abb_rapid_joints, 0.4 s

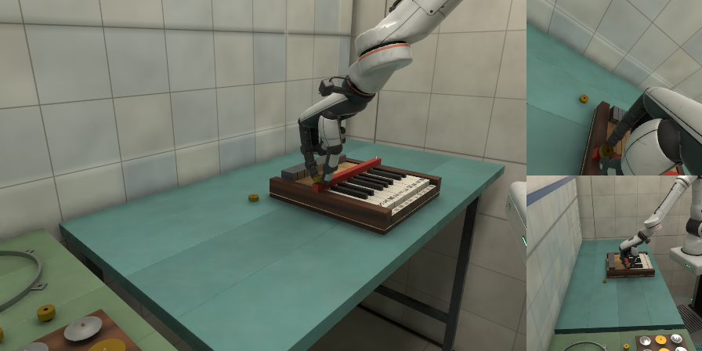R joints -8 5 132 -73 33 88, 560 -15 94, 1 -3 -100, 82 -57 2, 9, tips 21 42 177, 23 82 179, 9 64 98, -14 60 88, -31 57 80. Torso joints 486. Base. Camera 346 758 350, 39 -86 -31, -91 -41 -1
MoveAbsJ [-7.7,5.3,131.9,-73.2,32.9,88.4], vmax, fine, tool0;
g_MoveTo 9.2;
Set_thumb [20.8,42.5,176.9];
Set_index [22.6,82.0,178.5];
Set_middle [9.4,63.9,98.5];
Set_ring [-13.7,59.6,88.0];
Set_little [-30.8,57.3,80.0];
Set_torso [486.0];
Set_base [0.0,0.0,0.0];

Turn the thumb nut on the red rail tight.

MoveAbsJ [-7.8,5.4,131.7,-73.2,32.9,88.5], vmax, fine, tool0;
g_MoveTo 13.4;
Set_thumb [10.5,40.8,177.0];
Set_index [32.8,83.8,178.5];
Set_middle [9.4,63.8,97.7];
Set_ring [-13.7,59.6,87.6];
Set_little [-30.5,57.3,80.1];
Set_base [0.0,0.3,0.0];
